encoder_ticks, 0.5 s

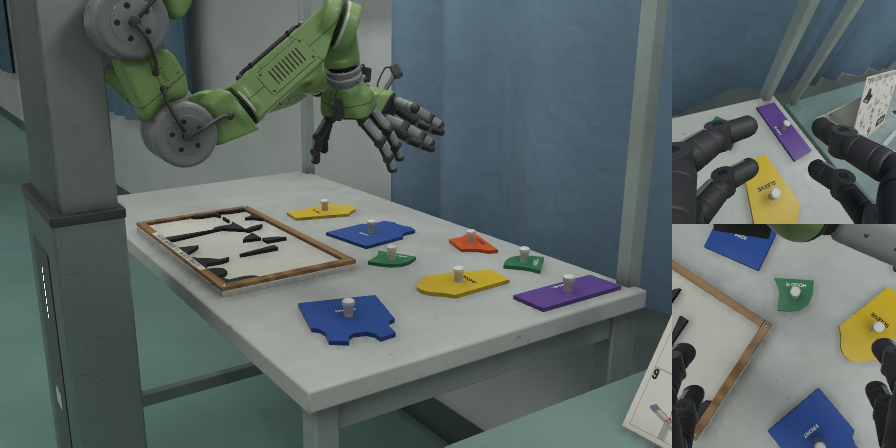R joints 3 -52 61 117 69 -139 113, 353 -147 243, 30 25 -92, 57 -82 -4, 126, tips 18 -74 147, 18 74 147, -18 74 147, -18 -74 147. L joints -33 -28 60 76 36 -54 106, 512 -161 267, 58 -69 -43, -58 -72 37, 39, tips 18 28 146, 18 -28 146, -18 -28 146, -18 28 146. Torso joints 802. Base. Camera -343 -1272 491, 48 83 -27, 86 -50 -2
2086,1458,2744,3377,2838,467,3333,126,18,-74,147,18,74,147,-18,74,147,-18,-74,147,1674,1724,2731,2915,2457,1437,3250,39,18,28,146,18,-28,146,-18,-28,146,-18,28,146,802,0,0,2048

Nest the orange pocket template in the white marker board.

2086,1458,2744,3376,2838,467,3333,126,18,-74,147,18,74,147,-18,74,147,-18,-74,147,1665,1772,2786,2797,2383,1167,3317,40,18,28,146,18,-28,147,-18,-28,147,-18,28,147,802,0,0,2048
